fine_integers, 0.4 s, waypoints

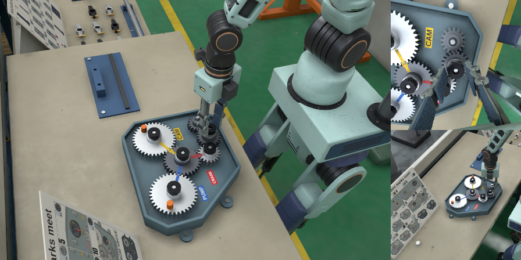R 299 -32 101, 0 0 -100, -91 -41 1, 37. Base. Camera 605 551 828, -27 -60 -75, -94 34 7
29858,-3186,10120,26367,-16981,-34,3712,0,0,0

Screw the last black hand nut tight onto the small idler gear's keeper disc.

29859,-3185,10137,26370,-16977,-34,1820,3,1,0
